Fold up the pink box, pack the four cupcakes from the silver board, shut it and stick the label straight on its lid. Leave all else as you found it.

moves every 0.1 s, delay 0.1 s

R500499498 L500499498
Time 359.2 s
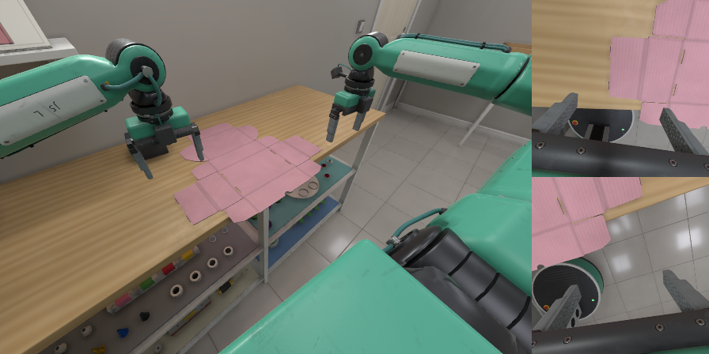C543 R562580386500600499584500555110e630531323 L448577343500600500583500555110e385539276 E466543

B501497500
B502488499
B503476497
R503501501 B505465496
B507455495
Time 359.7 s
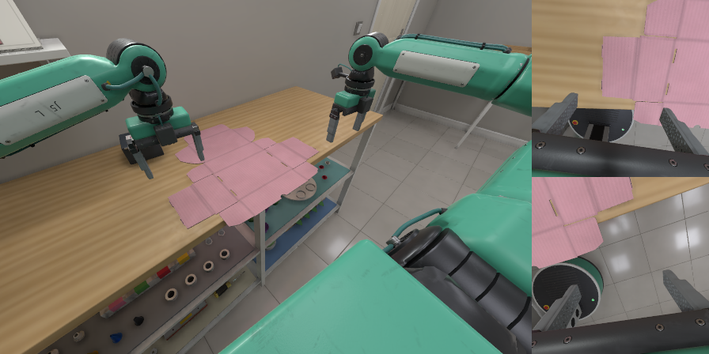C542 R562580386500600499584500555110e630531323 L448577343500600500583500555110e385539276 E466543

B508447494
B509441494
L500499499 B510437493
B510435493
B510437493
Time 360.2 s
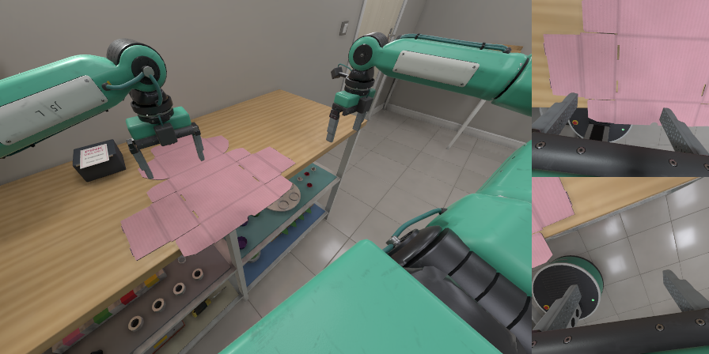C542 R562580386500600499584500555110e630531323 L448577343500600500583500555110e386539276 E466543

B509440494
B508446494
B507453495
B506463496
B504474497
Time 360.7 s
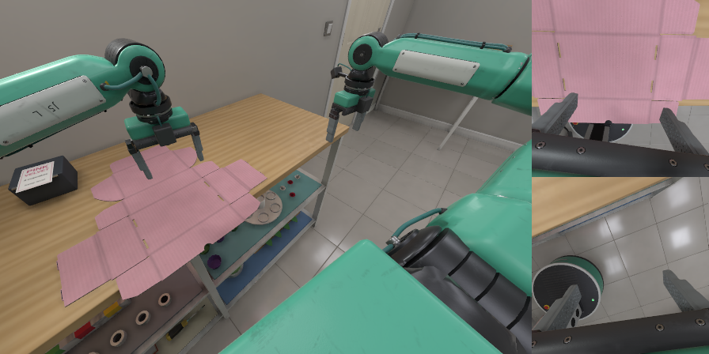C543 R561580386500600499584501555110e628530321 L448577343499600500583501555110e383539274 E466543

B502486498
hold
hold
hold
hold
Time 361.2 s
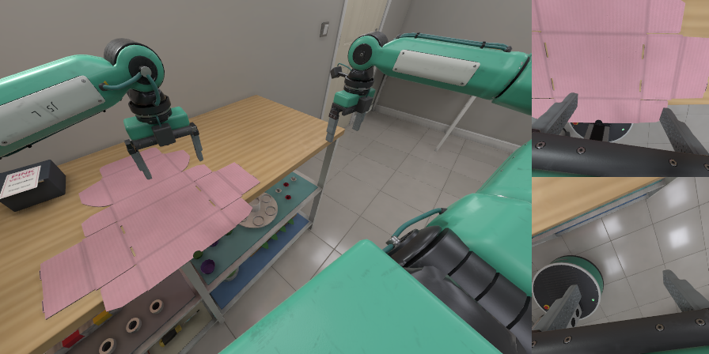C542 R561580386500600499584500555110e630530323 L448577343500600500583500555110e385539276 E466543

hold
hold
hold
hold
hold
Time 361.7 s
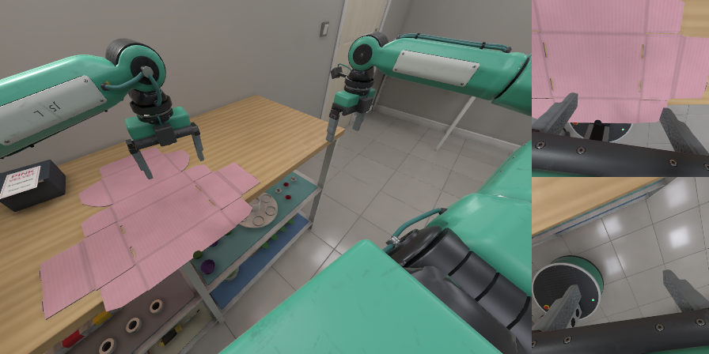C543 R562580386500600499584500555110e630531323 L448577343500600500583501555110e385539276 E466543

hold
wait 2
R500499498e500498502 L500500498e500499501
Re500496502 Le500497501
Re500493503 Le499495501
Re501493503 Le499494501
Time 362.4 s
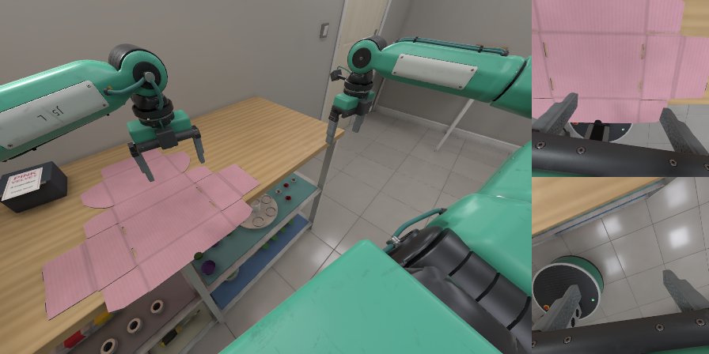C543 R562582386500600499584500555110e630532323 L448579343500600500583501555110e385540276 E466543

Re501491503 Le499492501
Re501491503 Le499493501
Re501490503 Le499493501
Re500490504 Le499492501
R499499499e500489504 Le499492501
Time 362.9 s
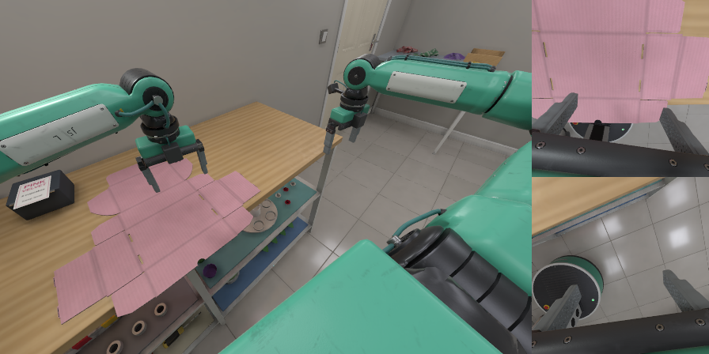C543 R562592386500600499584500555110e631537324 L448589343500600500583500555110e384546276 E466543

Re500489503 Le499492501
Re500490503 Le500492501
Re500491503 Le500492501
R500498498e500490503 Le500492501
Re500491503 Le500493501
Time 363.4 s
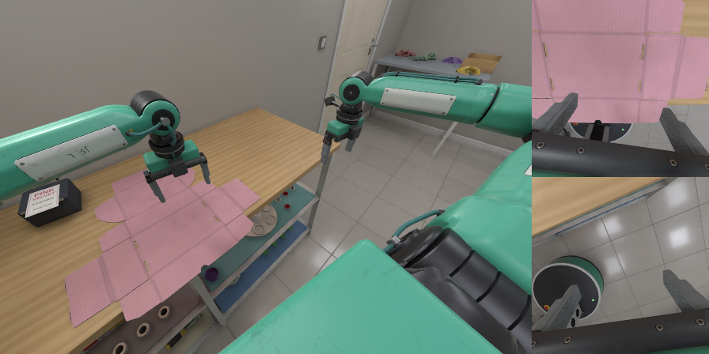C543 R562601386500600499584500555110e631540325 L448598343500600500583500555110e383551276 E466543

R500498498e500494502 L499498499e500495502
R500498498
L500499498
hold
hold
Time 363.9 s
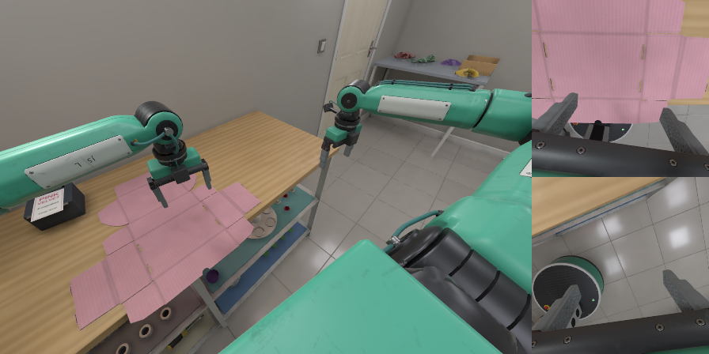C543 R561605386500600499584500555110e631541325 L448602343500600500583500555110e383553276 E466543

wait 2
R493499494500499501460 L497500493500499500460
R484500489 L494501487
R475501484500499500500e494510512 L491502481501499499500
R469502481500498501500e487490514 L489503477501498499500
R462503478499497501500e480468516 L487505471501497499500
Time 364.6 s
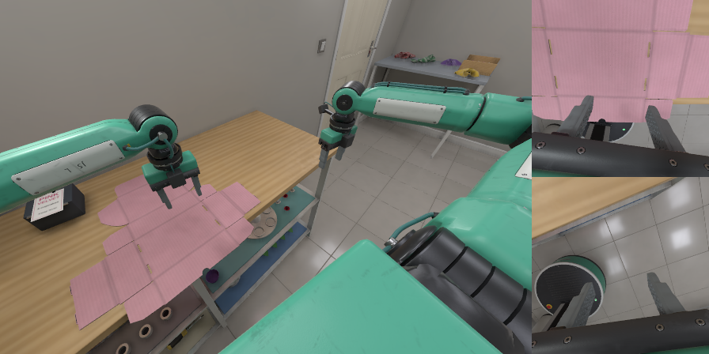C543 R557606383499600499583501556070e630544328 L446603340500600500583500556070e379553273 E466543

R457502475499496501500 L485506466501496499500
R453503473499496502500 L483506463501496498500
R453503473499497502500 L483506462501497498500
R454503474499497502500 L483506462501497499500
R454503474499496502500 L483506462500496499500
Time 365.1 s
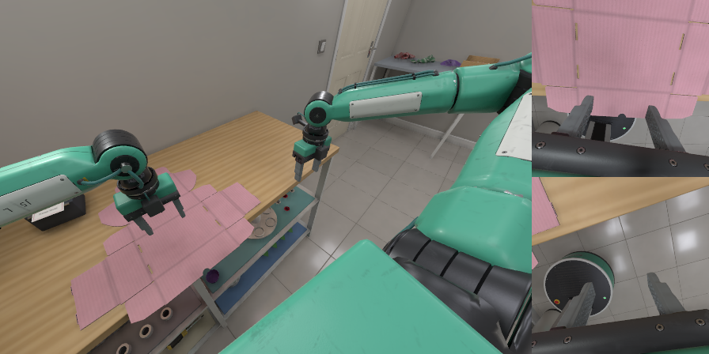C543 R533609371498600498579503561070e616525337 L438607322502600503579496561070e366556259 E466543

R454503474499496502500 L483507462500496499500
R454503474500497502500 L484508463501497499500
R454504474500497502500e453485519 L485511466501497499500
R455506475499497502500e452489518 L486516469500497499500
R459512478499497502500 L488521473500498499500
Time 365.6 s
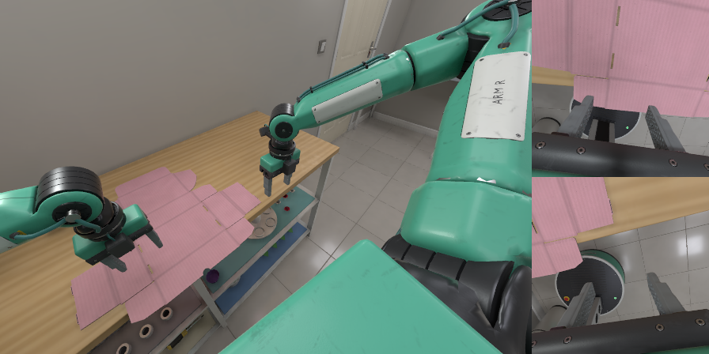C542 R509611358497600497575505566070e592513348 L430612303504600505575494566070e356560241 E466543

R463519480499498502500 L490526477500499499500
R468528483e454508518 L492531481
R473534486e457517519 L494534485
R478537488e466526520 L496531488
R482536490e471528518 L497527490
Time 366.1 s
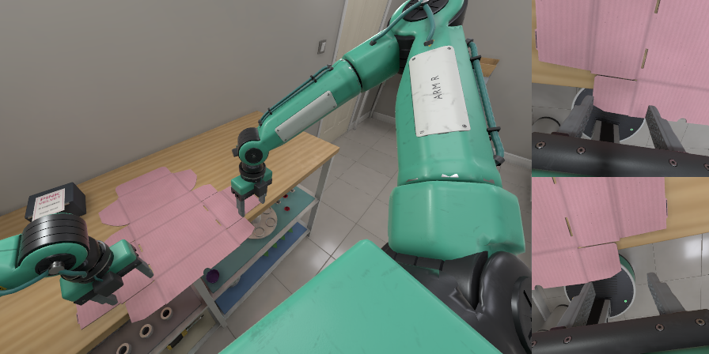C542 R490624348495600495573507568070e568514357 L425627292505600505573493568070e352568228 E466543

R487529493e476521512 L498521492
R490520495 L498515493
R495511496 L499508496
hold
hold
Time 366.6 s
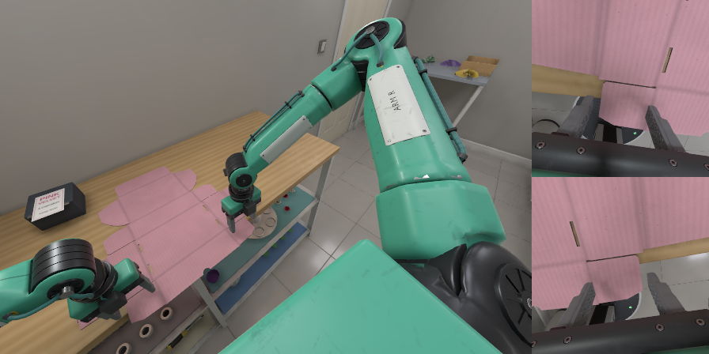C543 R483637344495600495573507568070e556523362 L423637288505600505573493568070e351573224 E466543

hold
L500499499
hold
R501498499
hold
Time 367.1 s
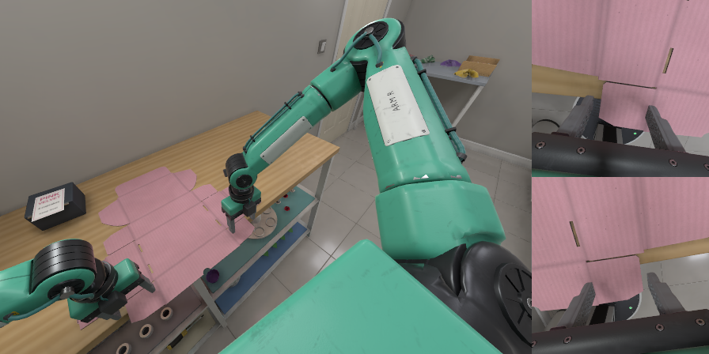C543 R483638344495600495573507568070e556523362 L423637288505600505573493568070e351573224 E466543

hold
hold
R501499500
R502499502
R504497505501500500500
R508495509502501500500
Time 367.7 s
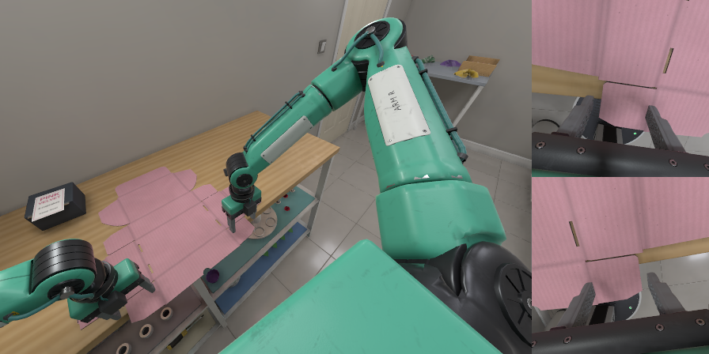C542 R483637345495600495573507568070e557522362 L423637288505600505573493568070e351573224 E466543

R511493513503502499500
R514491517504503498500
R518489520505503498500e513488494
R521487524505504498500e516486492
R525486526506504498500e520487491
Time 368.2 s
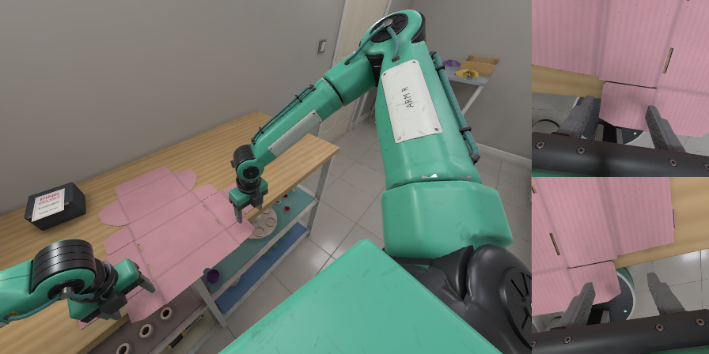C543 R490634353497600501576502565070e563519360 L423637288505600505573493568070e351574224 E466543

R528484527506505498500e524487489
R531482528506506497500
R535481528506506497500
R538480527506507497500e531490485
R540479525506508497500e531490483
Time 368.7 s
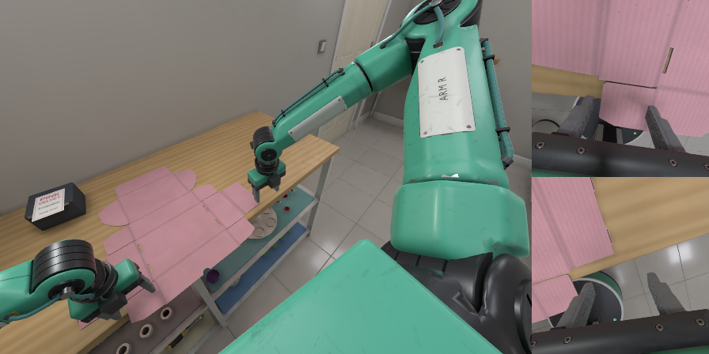C543 R505625368501599512581492558070e578513354 L423637288505600505573493568070e351574224 E466543

R542479523505508497500e532492481
R543481521504507498500e534495480
R544482518504508498500
R544484514503508499500
R544487510502508499500
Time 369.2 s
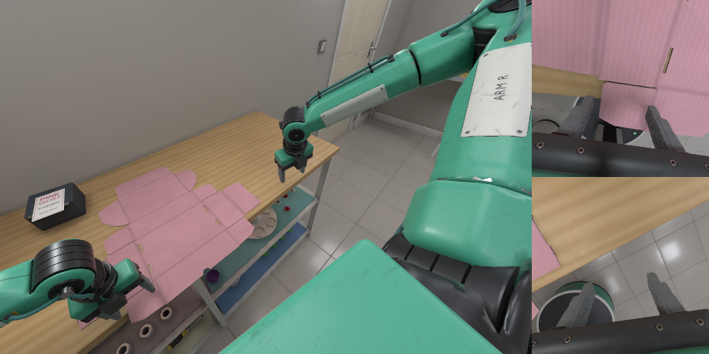C542 R527615380507598519588485545070e597510343 L423637288505600505573493568070e351574224 E466543

R542490506501507499500
R539494502500507500500
R535497499499506501500
R531501497499505501500e528520483
R525504494498504501500e526525486
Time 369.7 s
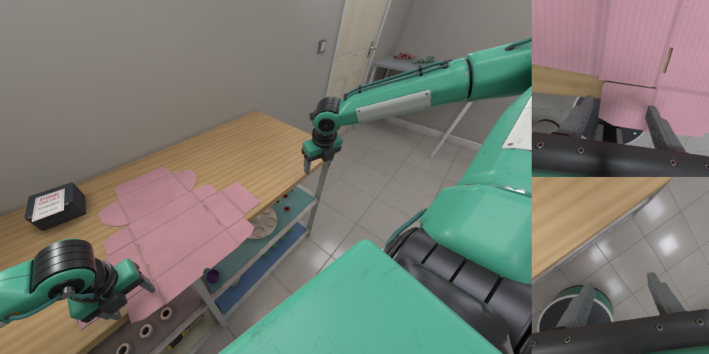C542 R549611383508598518593486533070e617517331 L423637288505600505573493568070e351574224 E466543

R520507492497503502500e523529489
R514509491496502503500e521532491
R509511490496500503500e518535494
R503512489495498503500e515538497
R497513489495497503500e510538501
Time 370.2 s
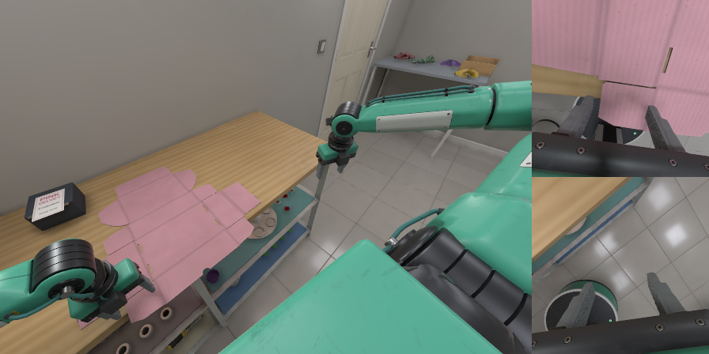C542 R558616379503599512595493529070e630532324 L423637288505600505573493568070e351574224 E466543

R493513489496496503500e506538503
R489512489496495503500e505538504
R485510489496494503500e500538508
R482509490496493502500e497535511
R480508491497493502500e493530513
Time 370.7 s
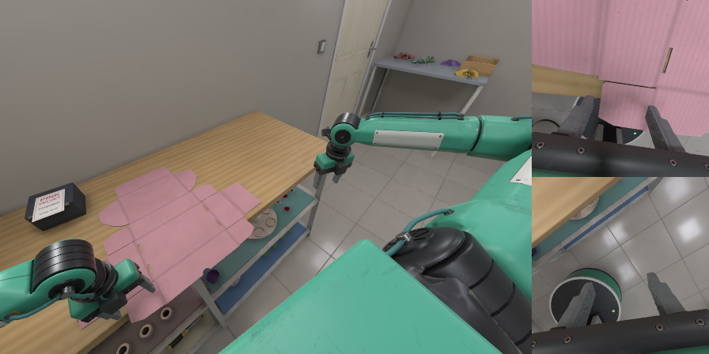C542 R554623374496600503593502537070e634551325 L423637288505600505573493568070e351574224 E466543

R478506492498492502500
R478504492498492501500
R479503492498492501500e488524515
R479502493499491501500e488517515
R480500494499491501500e486514515
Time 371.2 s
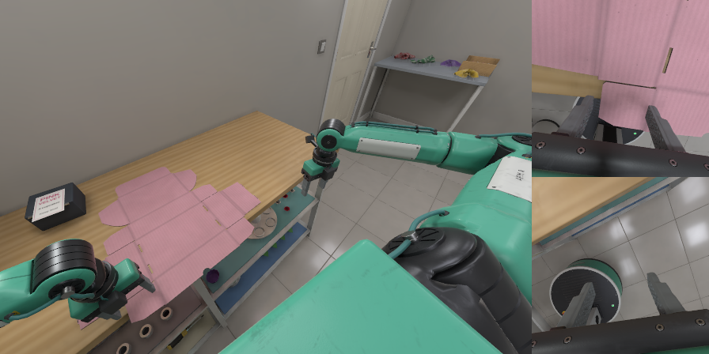C543 R543627370494600497586507550070e629564331 L423638288505600505573493568070e351574224 E466543

R481499494499492500500e487515514
R483498495500493500500e487511513
R485498495500494500500e487509512
R487497496500494499500e488505512
R489497497500495499500
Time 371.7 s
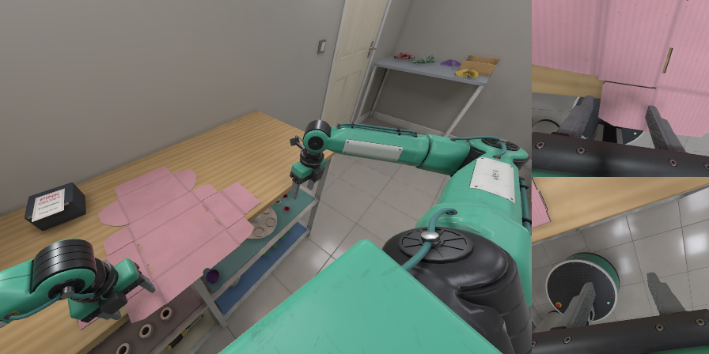C543 R533627368494600495578508562070e623570338 L423637288505600505573493568070e351574224 E466543

R490497497501496500500
R493498497501497500500
R495498497500497500500
R497499498
hold
